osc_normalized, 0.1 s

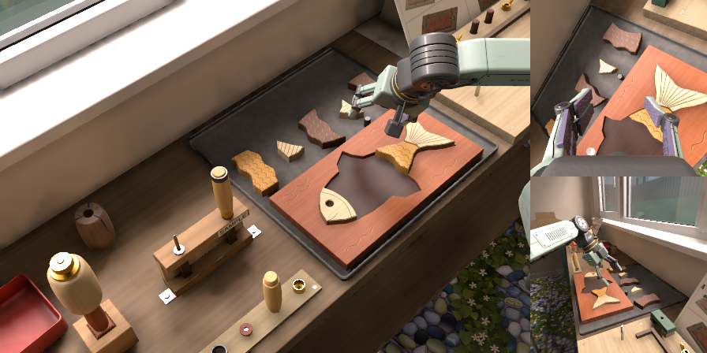R 692 58 102, 51 5 -86, -46 -83 -32, 82. Base. Camera -25 446 876, 63 -14 -76, -29 -95 -7

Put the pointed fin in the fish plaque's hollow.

[0.121, 0.011, -0.006, -0.054, 0.080, 0.054, -0.37, 0.000, 0.000, 0.000]
